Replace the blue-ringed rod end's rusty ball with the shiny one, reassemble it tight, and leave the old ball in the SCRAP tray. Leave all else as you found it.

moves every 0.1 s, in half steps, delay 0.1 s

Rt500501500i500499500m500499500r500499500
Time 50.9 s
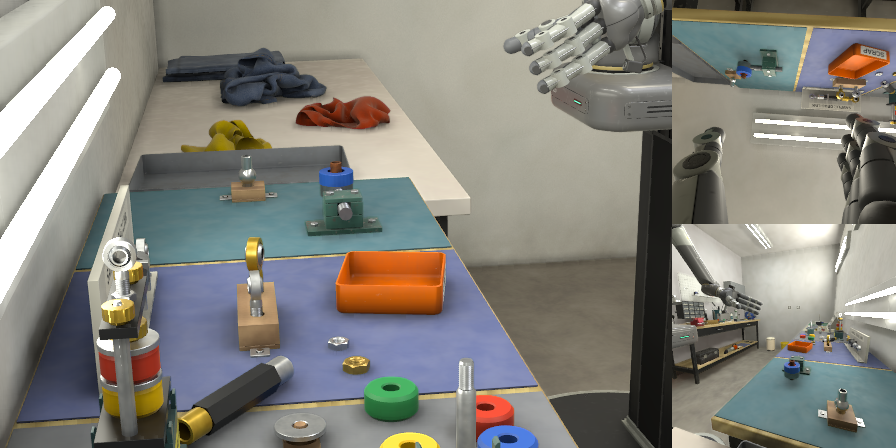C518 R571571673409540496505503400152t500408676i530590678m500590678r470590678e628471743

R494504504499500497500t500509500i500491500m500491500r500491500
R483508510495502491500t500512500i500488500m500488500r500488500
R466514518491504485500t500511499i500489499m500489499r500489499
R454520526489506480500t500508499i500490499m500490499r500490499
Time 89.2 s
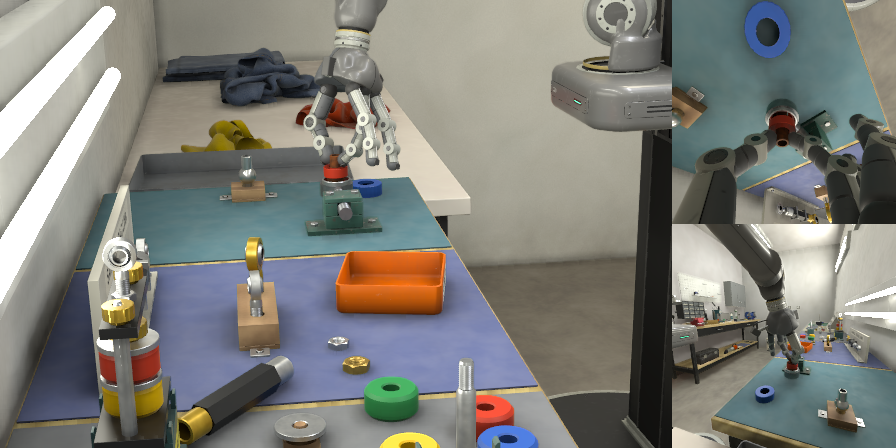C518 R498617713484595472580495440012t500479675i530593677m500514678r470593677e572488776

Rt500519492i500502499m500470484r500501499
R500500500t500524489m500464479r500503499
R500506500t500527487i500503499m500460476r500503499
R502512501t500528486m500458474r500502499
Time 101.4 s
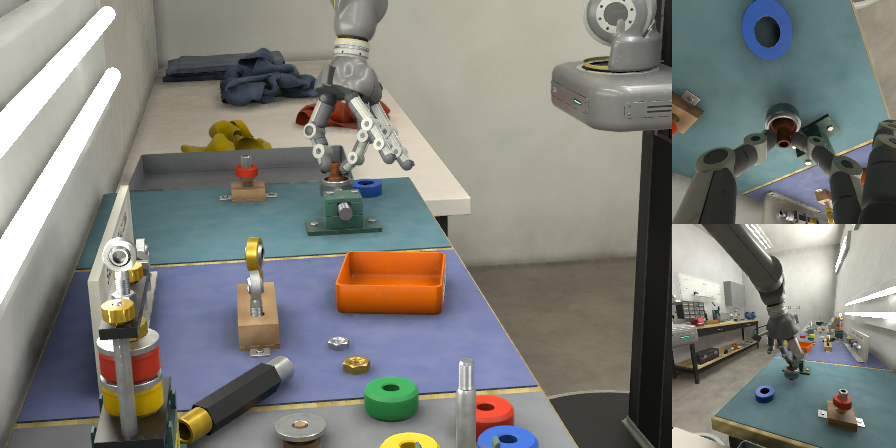C518 R498620713484595472580495440016t500479676i530621660m500519678r470625656e569490776

Rt500510496i500502498m500485494r500496503
Rt500522491i500498501m500469485r500493506
Rt500529486i500495504m500459476r500493506
Ri500493505r500492506
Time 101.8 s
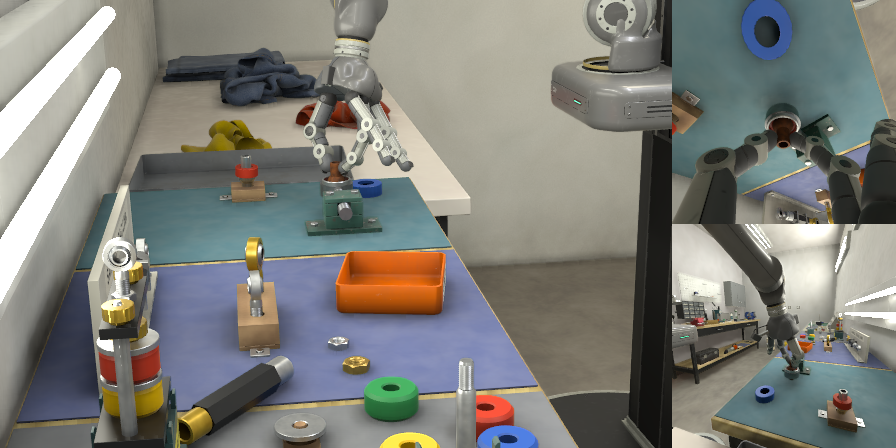C518 R498621713484595472580495440012t500480675i530617663m500516677r470621660e569490776

Rt500528486i500495504r500492506
Rt500527487i500497502r500492506
Rr500492505
Ri500499500r500492505
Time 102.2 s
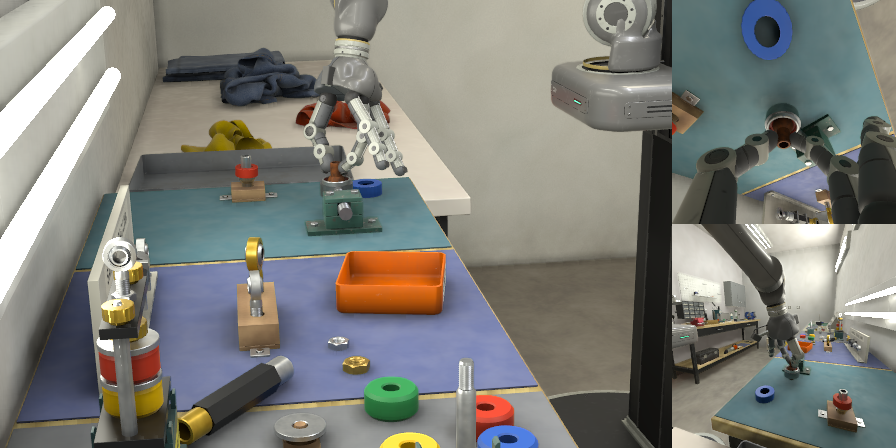C518 R498621713484595472580495440011t500481675i530608670m500516677r470611667e569490776

Ri500501499r500492505
Rr500492505
R500496500r500492504
R502484501
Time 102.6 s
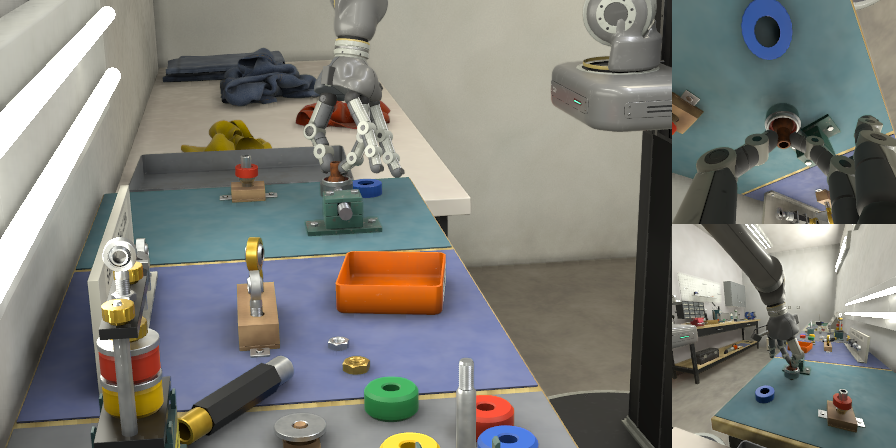C518 R498621713484595472580495440011t500481675i530603673m500516677r470602673e569490776

R502466501r500496502
R502446501r500497501
R499430497
R504432476500498500500
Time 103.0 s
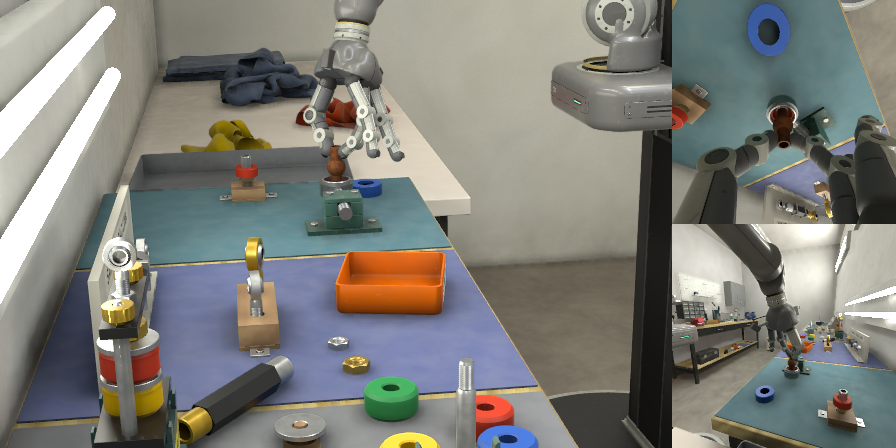C518 R498612713484594471580495440011t500481675i530603673m500516677r470596676e573487777

R509444449
R512468422
R516492404
R516502400
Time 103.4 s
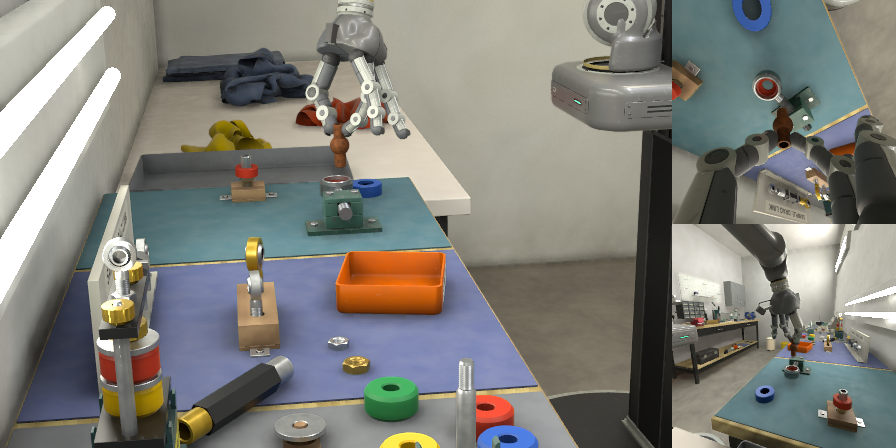C518 R500602700484594471580495440011t500481675i530603673m500516677r470595676e578484772

R517504401500498500500
R520502400
R517502401
R517502401
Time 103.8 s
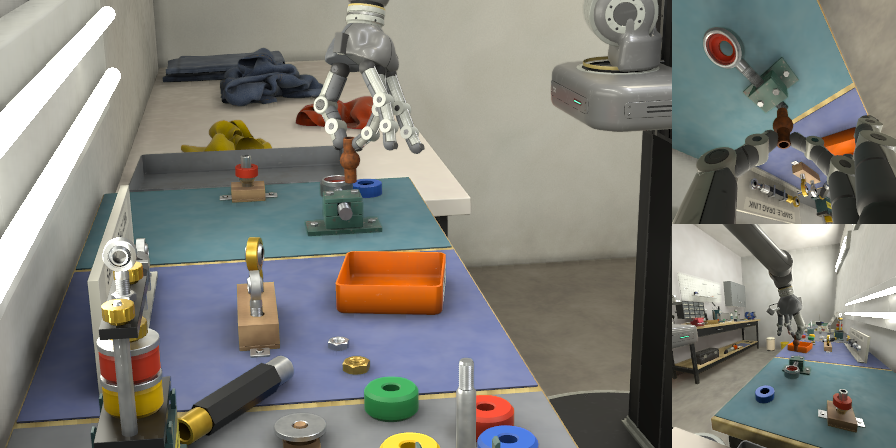C518 R504603677485595472581495441011t500481675i530603673m500516677r470595676e573486760

R517502401497498501500
R517500401
R518500399
R518502399
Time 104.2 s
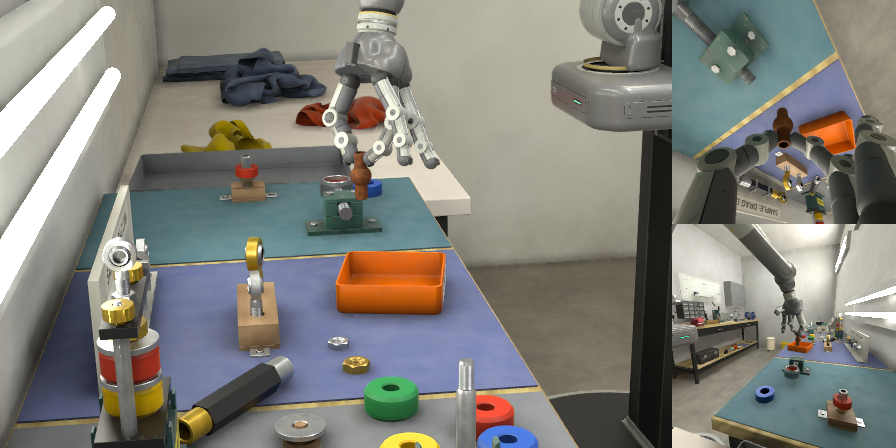C518 R507603655485594471581495442011t500481675i530603673m500516677r470595676e569490748

R518502399500498500500
R517502401
R517502401
R517502401499498502500
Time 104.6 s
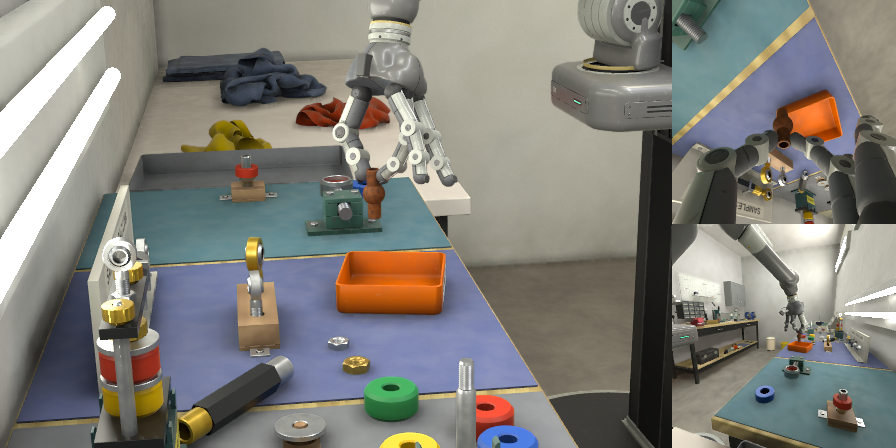C518 R511604633486595471581495442011t500481675i530603673m500516677r470595676e566497733

R519502401
R516508409
R514516423
R508524451
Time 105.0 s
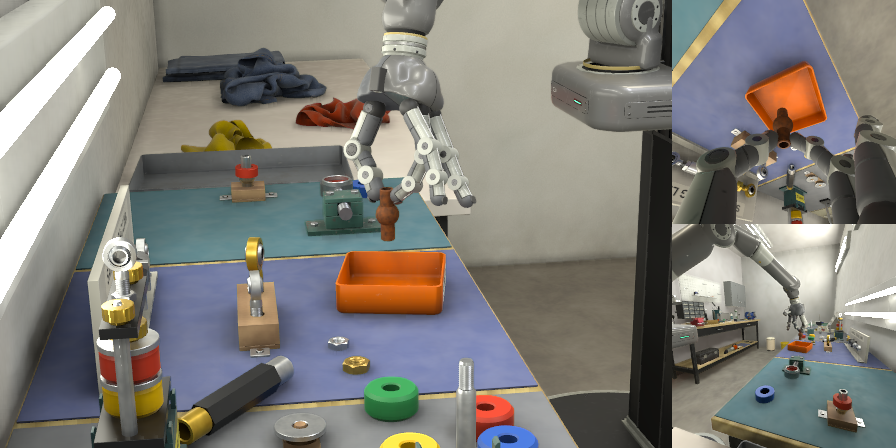C518 R515606612486595471582495443011t500481675i530603673m500516677r470595676e566506717

R503526477
R500516496
hold
hold
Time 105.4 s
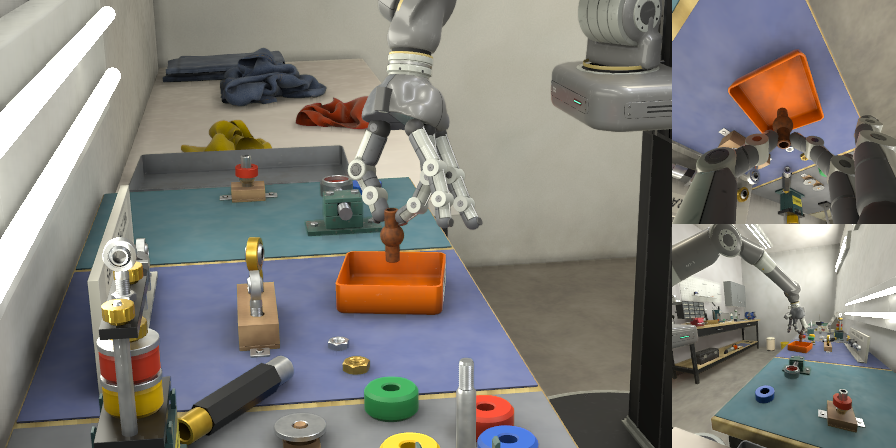C518 R516611607485595471582495443011t500481675i530603673m500516677r470595676e565512711

hold
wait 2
R502514501497500501500
R502534501
R500548500498500499500
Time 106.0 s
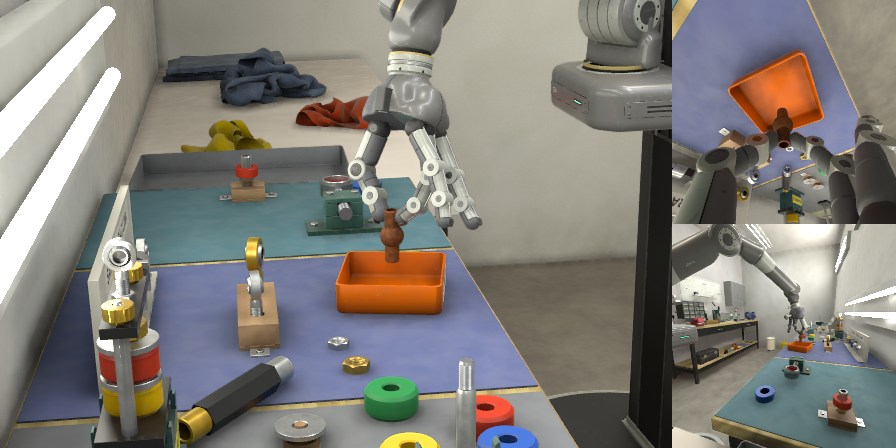C518 R516612607485594470582495443011t500481675i530603673m500516677r470595676e565512712

R500550500
R499540502
R499524502
R499512502
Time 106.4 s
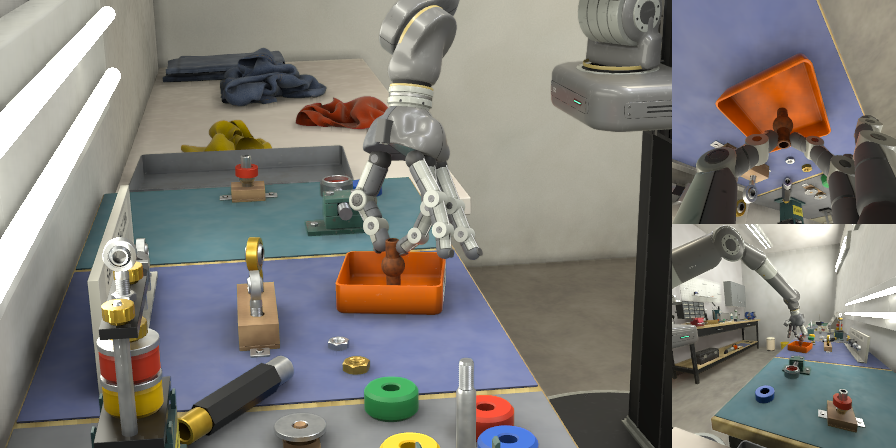C518 R516622607485594470582494443011t500481675i530603673m500516677r470595676e563516710

hold
R502502501
hold
Rt500521491i500504498m500468484
Rt500507498i500501499m500488496
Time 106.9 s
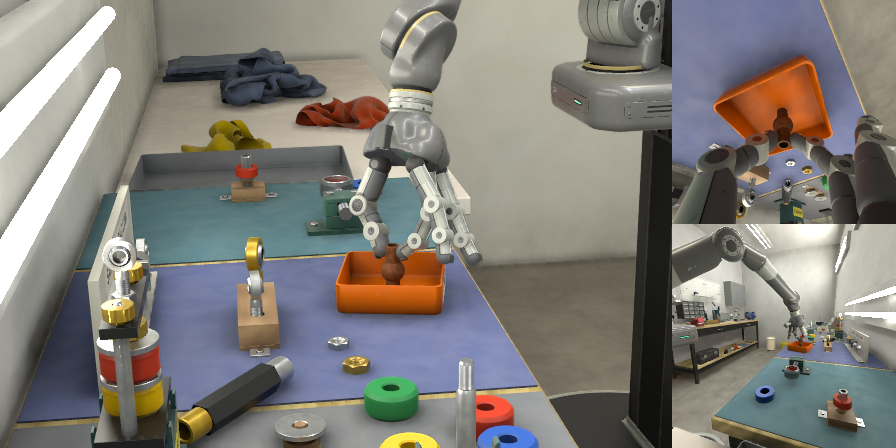C518 R516623607485594469582494443011t500481675i530603673m500516677r470595676e563516710

Rt500499500i500499500m500501500
Rt500498500i500499501m500502500
R500504500t500497500i500496502m500503500
Rt500496500i500497502m500503500
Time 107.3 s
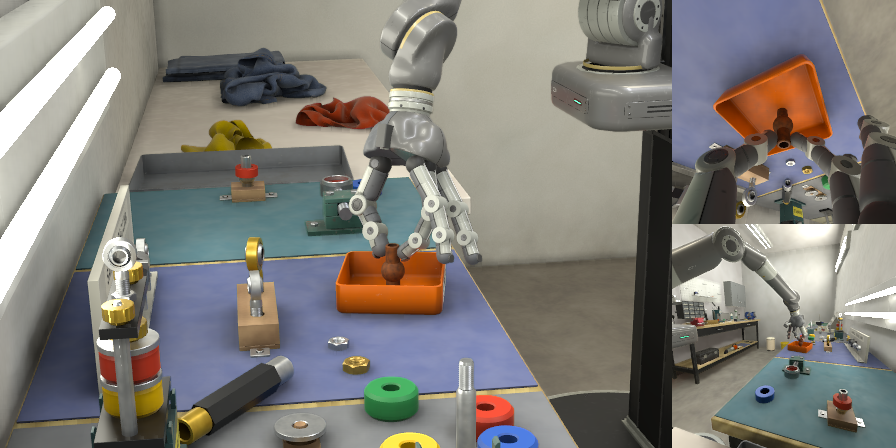C518 R516623607485594469582494443016t500479675i530603673m500518677r470595676e563516710

Rt500492500i500511493m500508500r500514493
Ri500515490r500517491
Rt500496501i500512492r500517490
Ri500512490m500502501r500516489
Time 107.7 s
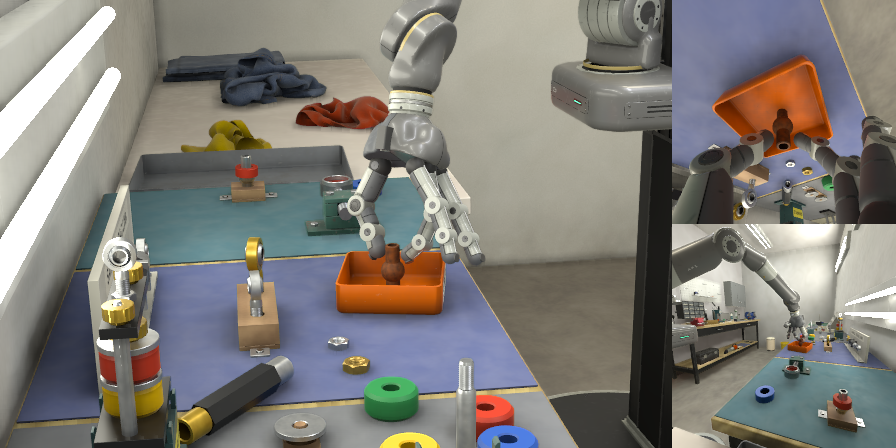C518 R516624607485594469582494443028t500473675i530610669m500525677r470606671e563516710

R499496502r500513490
R499480502i500505496r500509492
R499460502i500503497r500505496
R494442513t500499500i500505496
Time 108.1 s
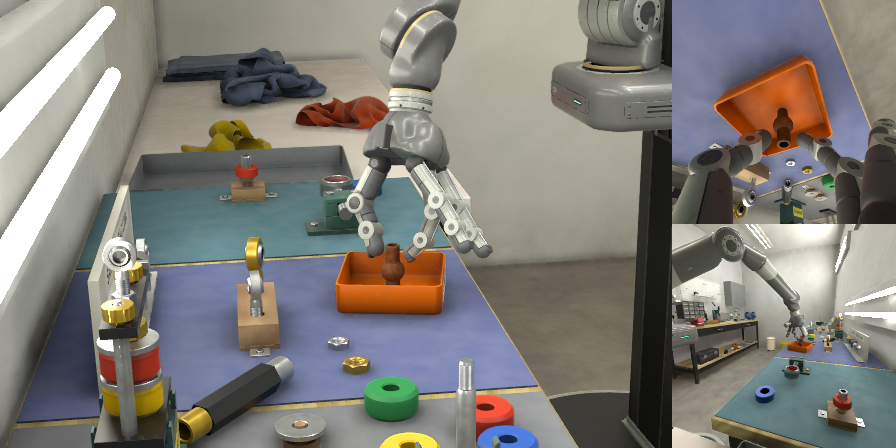C518 R516622607485594469582494443032t500471676i530617663m500527678r470622659e563516710

R487434529500504500500i500505496
R474454559500508500500i500505496
R465482585501510498500i500505496
R457496597501510498500
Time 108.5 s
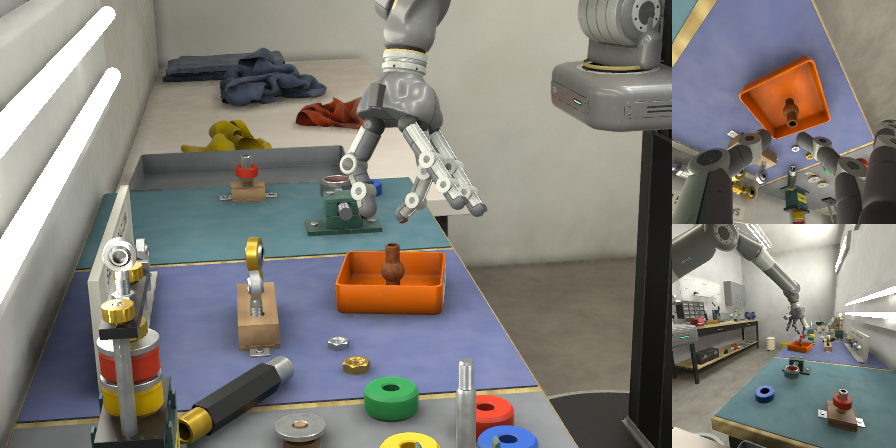C518 R513610614484594470580495441033t500471676i530621660m500527678r470625657e564508717

R455498598501512498500
R457498597503512499500i500502498
R457500597502512501500
R457500597502512501500
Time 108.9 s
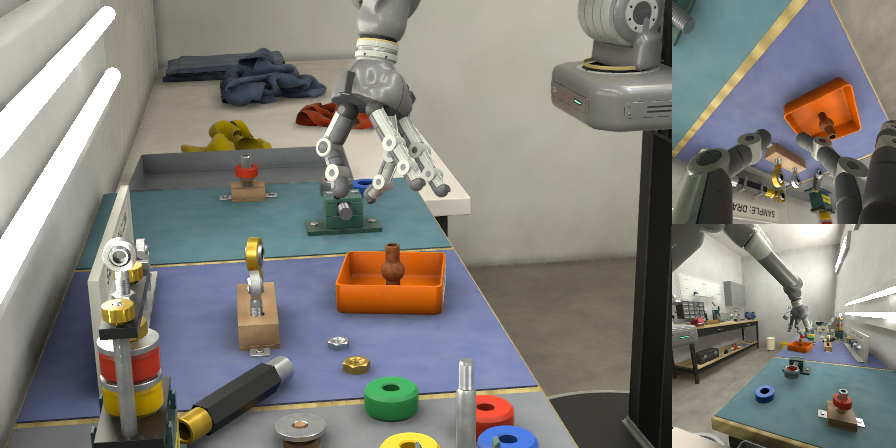C518 R503610635482594472575494434033t500470676i530623659m500527678r470624657e563501730

R458498600503512499500i500503497
R457498599501512498500
R457498599500512500500
R457500597502512501500
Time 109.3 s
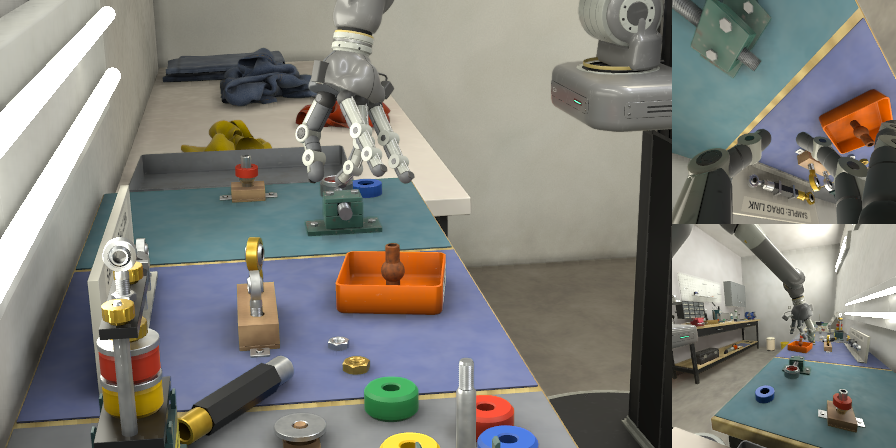C518 R494609657480594474568495427033t500470676i530622659m500527678r470624657e564496742

R458500595502512501500
R457500597500512500500
R457498599500512500500
R457498599500512500500
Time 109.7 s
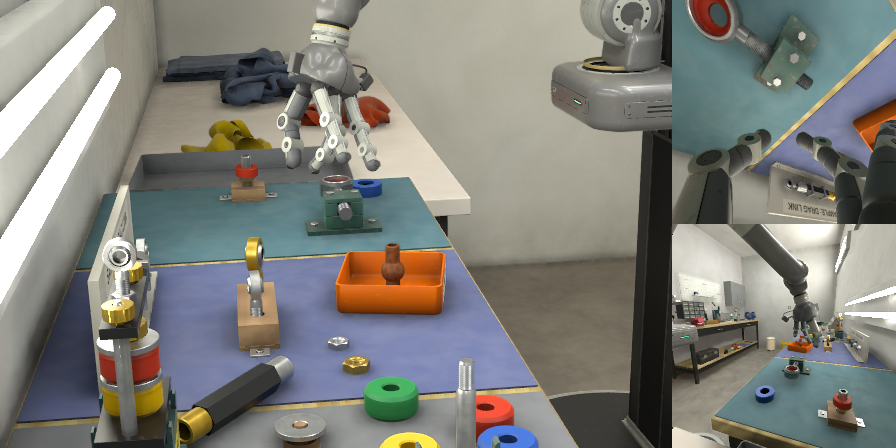C518 R484609679477594476562495421033t500470676i530622659m500527678r470624657e564494752

R456498596500512500500
R456498596502514501500
R457500597502514501500
R457498597499512502500
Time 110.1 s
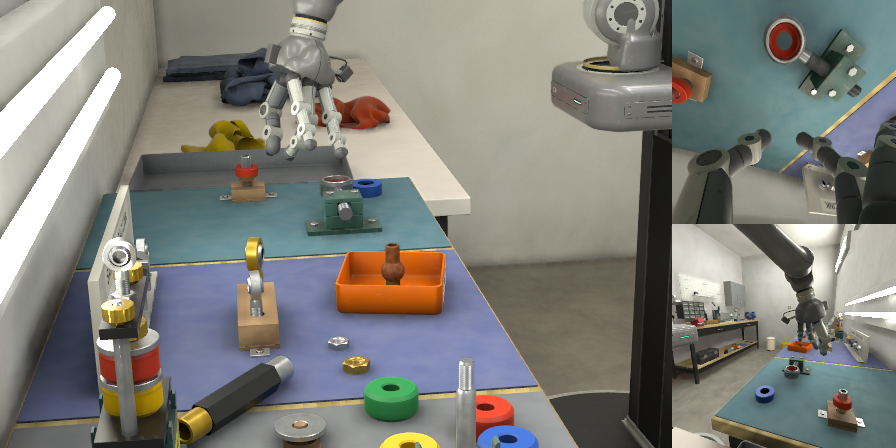C518 R475609701474594478554495416033t500470676i530622659m500527678r470624657e564493762

R457498599499512502500
R457500599499512502500
R458502595500512500500
R461512588500510500500
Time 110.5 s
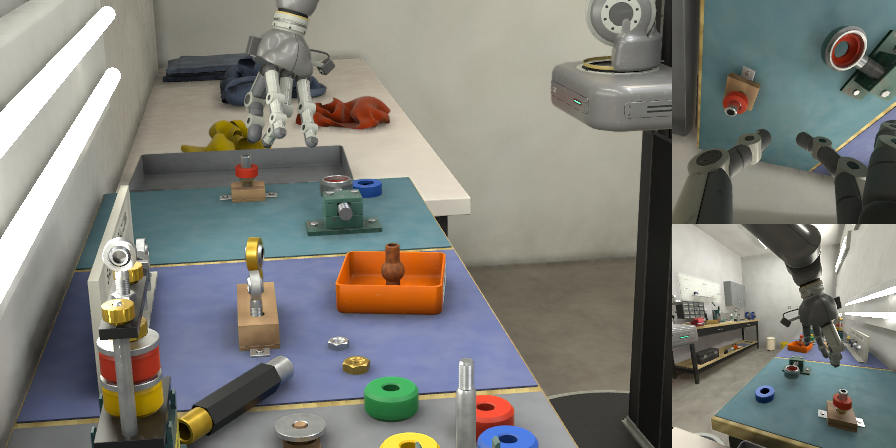C518 R465609722471594480546495411033t500470676i530622659m500527678r470624657e563495771

R467524575499510502500
R479540548
R491550520502502501500
R498550504
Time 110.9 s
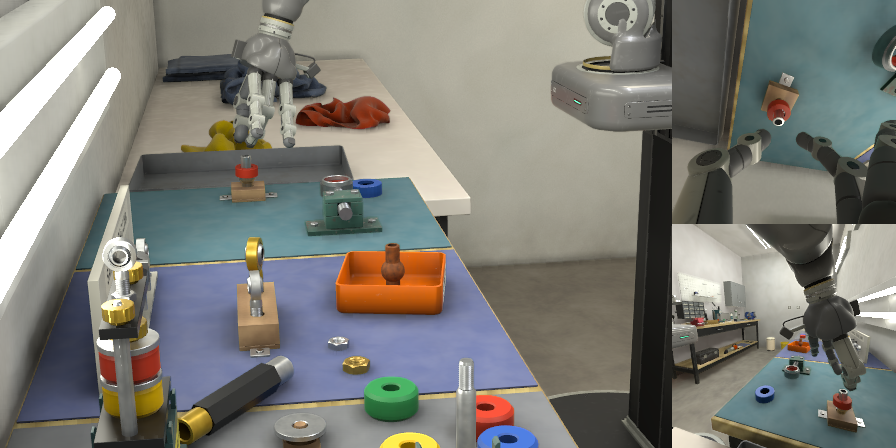C518 R458614738470594481540494408033t500470676i530622659m500527678r470624657e560499778

R501538498
R503522499
hold
hold
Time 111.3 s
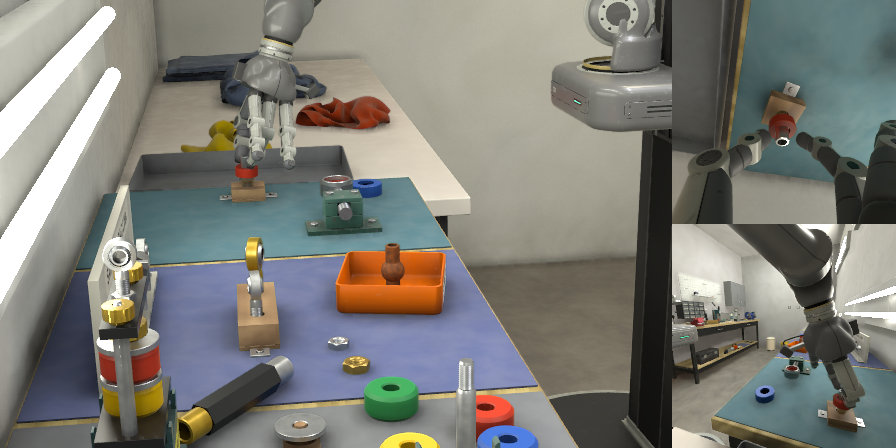C518 R458622739470594482540495408033t500470676i530622659m500527678r470624657e556502778

hold
R499498502t500505500i500502498m500495500
R499498502500502500500t500506500
Rm500494500
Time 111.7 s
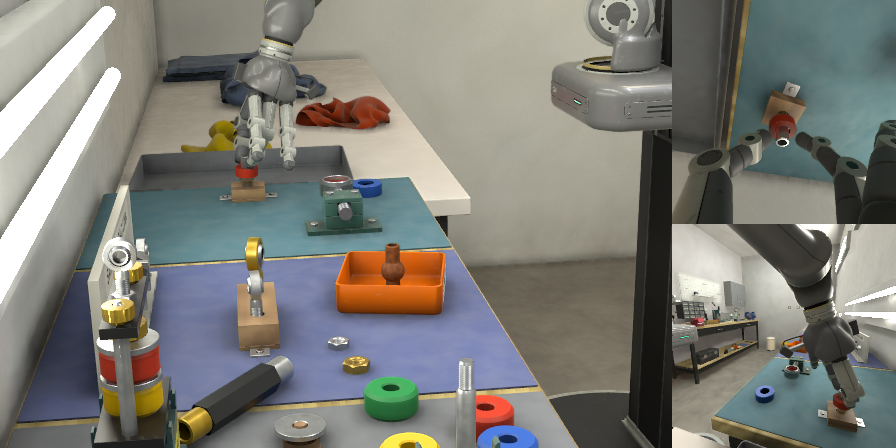C518 R458622739470594482539495408029t500472676i530622660m500525678r470624657e556502778

Rt500506500i500503497m500494500
Rt500506500m500494500
Rt500506500m500494500
Rt500501500m500494500
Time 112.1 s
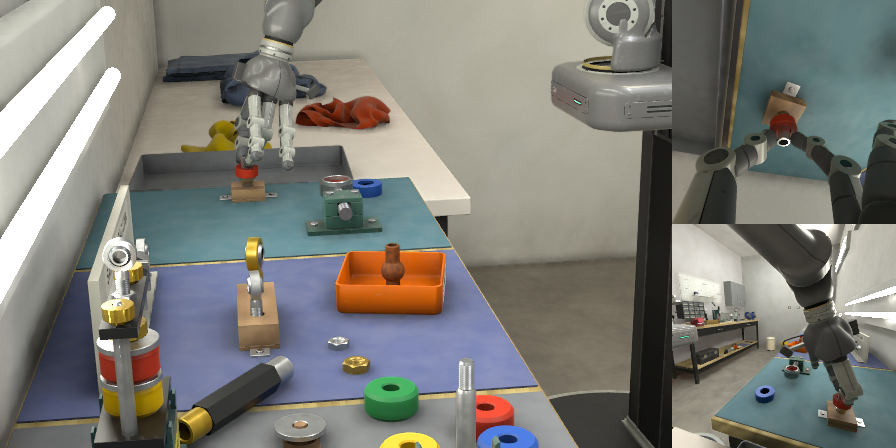C518 R458622739470594483539495408016t500479676i530621660m500518679r470624657e556502778

Rt500510496i500502498m500483493r500499501
Rt500521490i500499501m500468483r500495504
Rt500531484i500495504m500458473r500491507
Ri500493505r500492507
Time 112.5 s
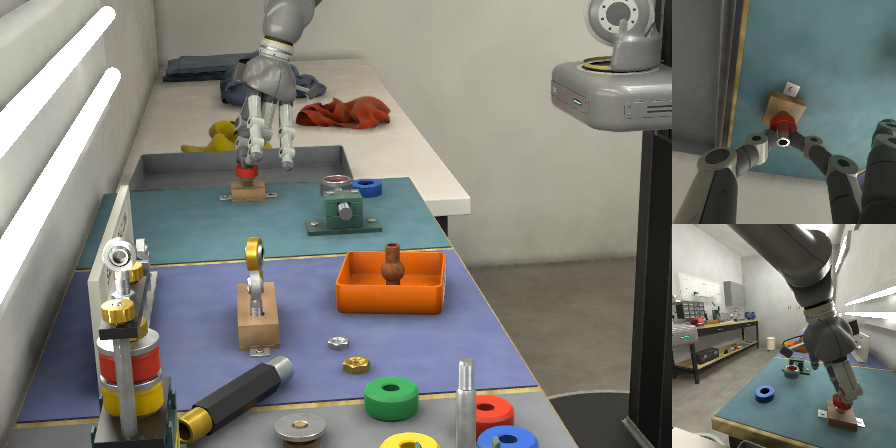C518 R458622739470594483539495408012t500480676i530619662m500515678r470621660e556502778

Rt500530485i500492506m500458474r500492506
Ri500492506r500492506
Ri500492505r500492505
Ri500495503r500492505
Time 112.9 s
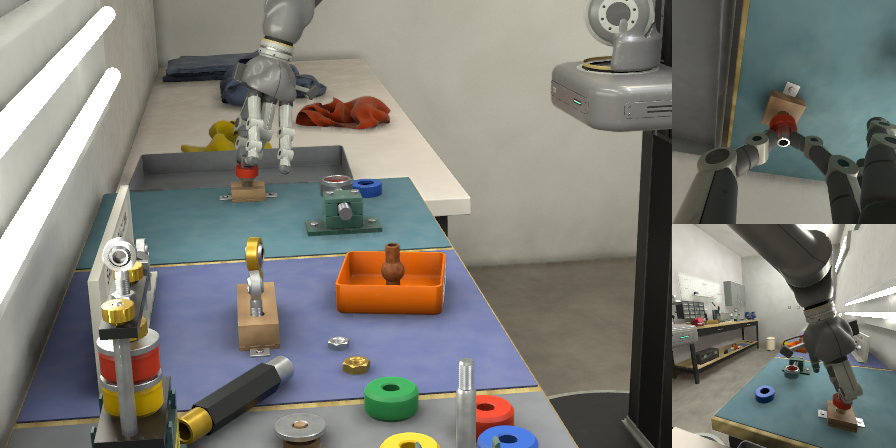C518 R458622739470594483539495408011t500481675i530610669m500515678r470611668e556502778

R500496500r500493504
Ri500496502r500493504
hold
Ri500495503r500495503
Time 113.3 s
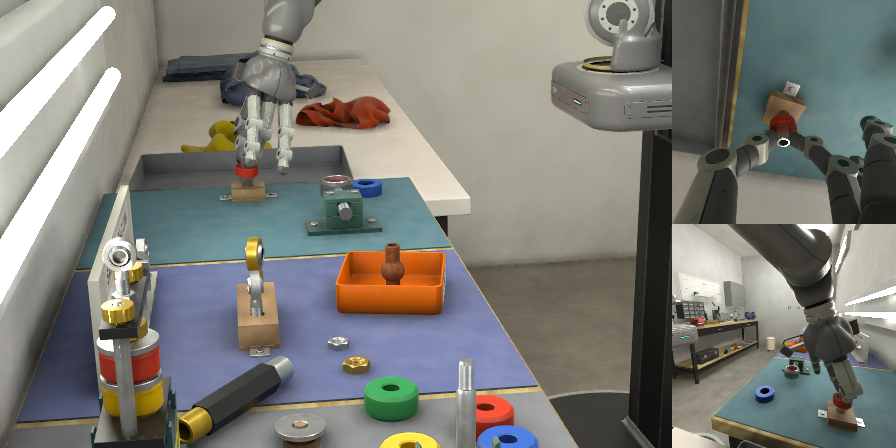C518 R458622739470594483539495408011t500481675i530604672m500515678r470602673e556502778

Ri500495502r500496502
R502490501
R502476501
R500462500i500496502r500498500
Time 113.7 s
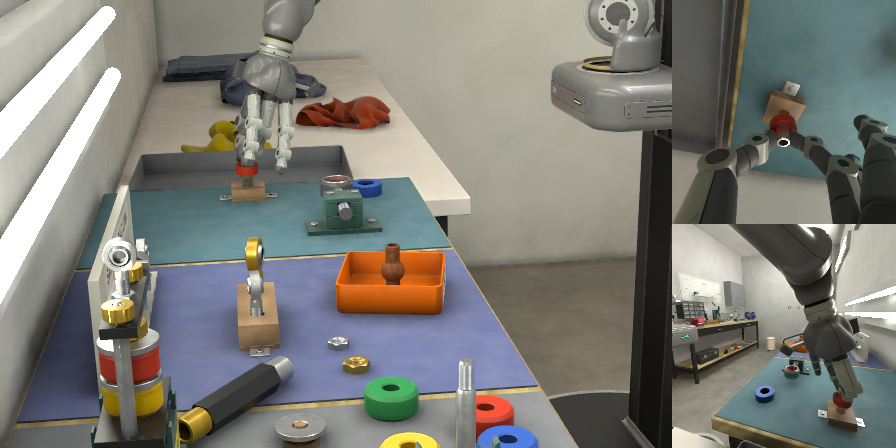C518 R458621739470594483539495408011t500481675i530598675m500515678r470598675e557502778

R500454500
R505444498500498500500r500498501
R511432494500496500500
R532442481500488500500
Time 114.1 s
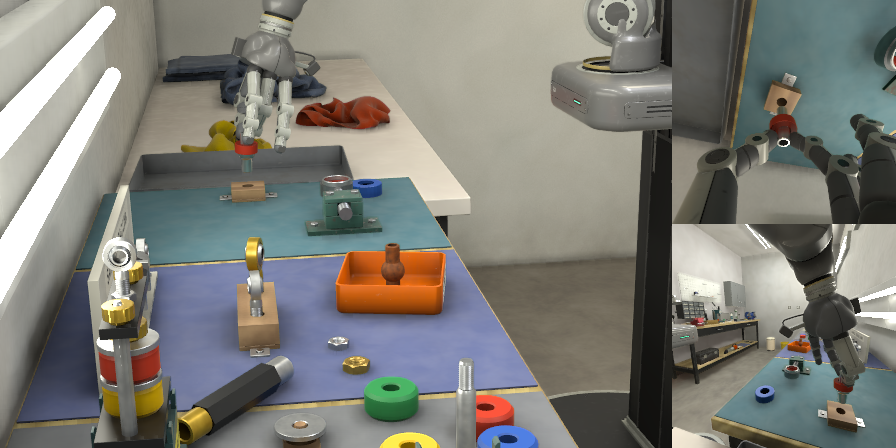C518 R459610739470594482540496408011t500481675i530595676m500515678r470596676e561498778

R561470461501478498500
R577492449501472498500
R581498444501468498500
R582498447501468498500
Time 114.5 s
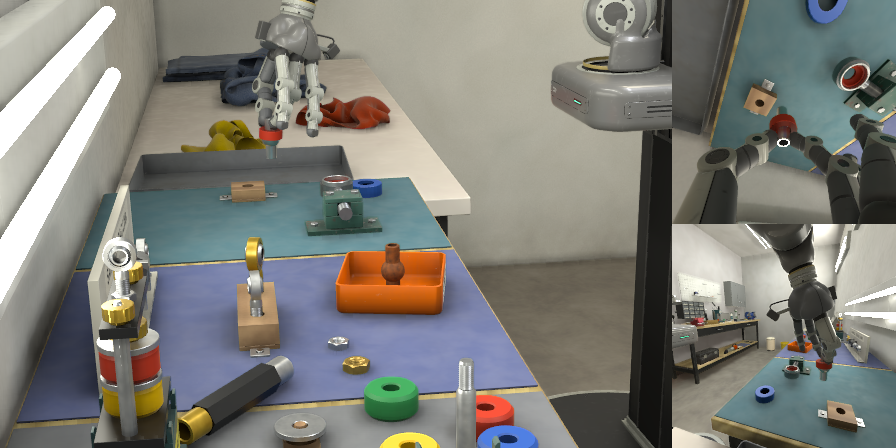C518 R472604730473594478555496416011t500481675i530595677m500515678r470595676e569491778

R582500447498468499500
R579500450498470499500
R572500455498472499500
R558500462498478499500
